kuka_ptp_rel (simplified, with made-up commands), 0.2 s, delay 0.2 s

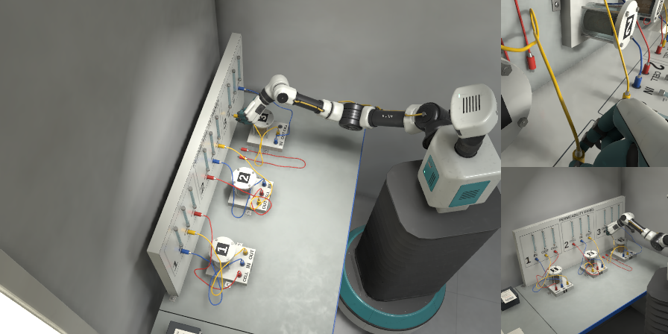R joints 45 35 70 50 -67 -108, 667 -502 187, 71 -44 -55, 34 90 -29, 2, tips 17 36 125, 16 60 126, 6 45 63, -10 43 55, -22 42 51. Torso joints 312. Base. Camera 778 736 1762, -7 -53 -85, -99 14 -1

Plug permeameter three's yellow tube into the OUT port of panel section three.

PTP_REL {A1 0.82, A2 -0.16, A3 -1.31, A4 0.00, A5 0.17, A6 -0.77}
GRIP(0.0)
